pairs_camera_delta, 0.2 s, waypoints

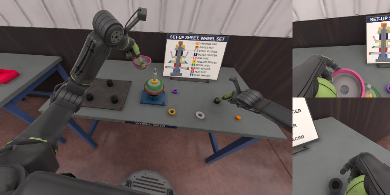R 461 3 655, -23 23 94, 90 -33 30, 33, tips 15 14 124, 15 79 125, 6 44 74, -10 40 66, -21 39 59. L -25 -176 506, 47 51 72, 23 72 -65, 60, tips 15 6 125, 15 -94 125, 6 -45 63, -10 -43 56, -22 -42 51. Base. Camera 1343, 0 -67 -74

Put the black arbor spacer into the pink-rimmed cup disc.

R: position x=+2 y=+10 z=+28 rotation rx=+0.0 ry=-0.1 rz=-0.4 thumb thumb_x=+0 thumb_y=+0 thumb_z=+0 index index_x=+0 index_y=+0 index_z=+0 middle middle_x=+0 middle_y=+0 middle_z=+0 ring ring_x=+0 ring_y=+1 ring_z=-1 little little_x=+0 little_y=+0 little_z=+0 | L: position x=+58 y=-3 z=+17 rotation rx=+0.2 ry=-0.6 rz=-0.5 grip=-14 thumb thumb_x=+1 thumb_y=-12 thumb_z=+2 index index_x=+1 index_y=+12 index_z=+1 middle middle_x=+0 middle_y=+0 middle_z=+0 ring ring_x=+0 ring_y=+0 ring_z=+0 little little_x=+1 little_y=+1 little_z=+1 | base forward=+0 left=+0 turn_left=+0.0
